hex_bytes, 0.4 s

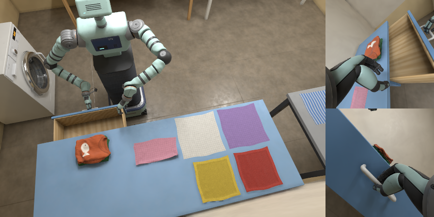R -577 1440 668, 13 79 -60, 17 -61 -77, 0, tips 13 33 103, 17 46 105, 4 45 105. L -266 1225 568, 4 100 -3, 68 0 73, 29, tips 13 -19 104, 18 -61 105, 4 -61 105. Base. Camera 2147, 0 90 43, 100 0 0

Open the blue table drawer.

7F37947AC800800800FFF800800800800800800800800800800800800800800800A2E800800800800800800800800800800800800
